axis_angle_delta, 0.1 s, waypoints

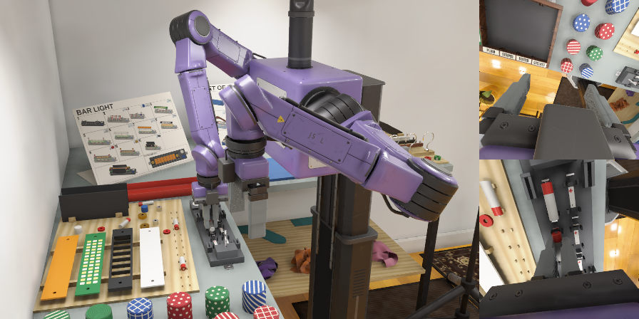R 289 -48 874, 0 0 -100, -100 9 0, 13. L 349 422 1132, 0 0 -100, 0 -100 0, 94. Base. Camera 613 1155 1540, -30 -88 -36, -94 33 -1

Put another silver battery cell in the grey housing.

right position: 0.0 0.1 -0.9; rotation: 0.07 -0.15 -0.99 0.3; gripper: 0.0
left position: 0.0 -0.1 -0.1; rotation: 0.48 -0.78 -0.41 0.3
base: 0.0 0.0 0.1
